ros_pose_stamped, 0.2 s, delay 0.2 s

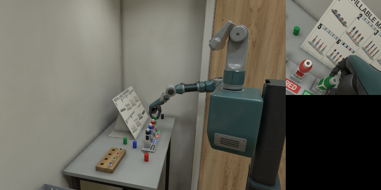R 540 -366 114, -2 -2 -100, 97 25 -2, 11, tips 12 27 125, 20 62 125, 7 45 69, -10 41 62, -22 41 56. Base. Camera 1 799 617, 46 -85 -26, -88 -48 1
pose: {position: {x: 0.5399, y: -0.3663, z: 0.1139}, orientation: {x: -0.612, y: -0.791, z: 0.011, w: 0.002}}
gripper: {position: 0.0111}
thumb: {thumb_x: 0.0121, thumb_y: 0.0273, thumb_z: 0.1248}
index: {index_x: 0.0198, index_y: 0.0618, index_z: 0.1252}
middle: {middle_x: 0.0068, middle_y: 0.0449, middle_z: 0.0687}
ring: {ring_x: -0.0101, ring_y: 0.0414, ring_z: 0.0622}
little: {little_x: -0.0218, little_y: 0.0405, little_z: 0.0559}
base: {forward: 0.0000, left: 0.0000, turn_left: 0.000}

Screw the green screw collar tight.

pose: {position: {x: 0.5398, y: -0.3657, z: 0.1140}, orientation: {x: -0.612, y: -0.791, z: 0.011, w: 0.002}}
gripper: {position: 0.0134}
thumb: {thumb_x: 0.0173, thumb_y: 0.0248, thumb_z: 0.1237}
index: {index_x: 0.0146, index_y: 0.0652, index_z: 0.1250}
middle: {middle_x: 0.0068, middle_y: 0.0449, middle_z: 0.0697}
ring: {ring_x: -0.0102, ring_y: 0.0415, ring_z: 0.0624}
little: {little_x: -0.0211, little_y: 0.0406, little_z: 0.0551}
base: {forward: -0.0001, left: 0.0001, turn_left: 0.000}
